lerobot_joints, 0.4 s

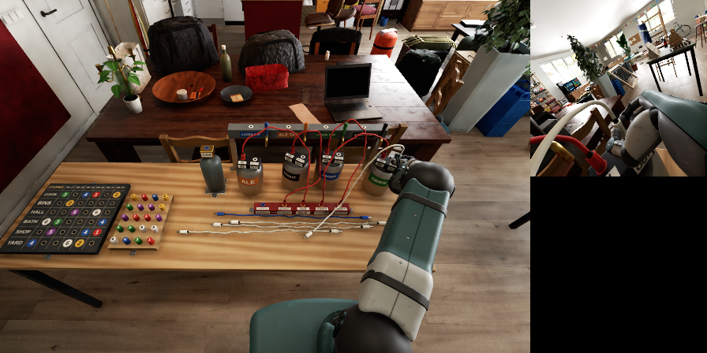R joints 34 73 69 -35 78, 752 -415 223, 93 9 -36, 9 -100 -3, 3, tips 19 34 106, 18 59 107, 6 45 62. Torso joints 801. Base. Camera 17 172 949, 65 -1 -76, -1 -100 0
{"j1.pos": 33.5, "j2.pos": 73.3, "j3.pos": 69.2, "j4.pos": -34.8, "j5.pos": 78.1, "grip.pos": 3, "thumb_x.pos": 18.8, "thumb_y.pos": 34.0, "thumb_z.pos": 105.6, "index_x.pos": 18.3, "index_y.pos": 58.7, "index_z.pos": 107.3, "middle_x.pos": 6.3, "middle_y.pos": 45.2, "middle_z.pos": 61.7, "t1.pos": 800.9, "forward.pos": 0.0, "left.pos": 0.0, "turn_left.pos": 0.0}

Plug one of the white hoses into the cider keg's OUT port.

{"j1.pos": 33.4, "j2.pos": 75.4, "j3.pos": 67.9, "j4.pos": -37.1, "j5.pos": 75.9, "grip.pos": 0, "thumb_x.pos": 20.1, "thumb_y.pos": 51.0, "thumb_z.pos": 96.4, "index_x.pos": 21.3, "index_y.pos": 42.6, "index_z.pos": 97.2, "middle_x.pos": 6.3, "middle_y.pos": 45.2, "middle_z.pos": 62.7, "t1.pos": 800.8, "forward.pos": 0.0, "left.pos": 0.0, "turn_left.pos": 0.0}
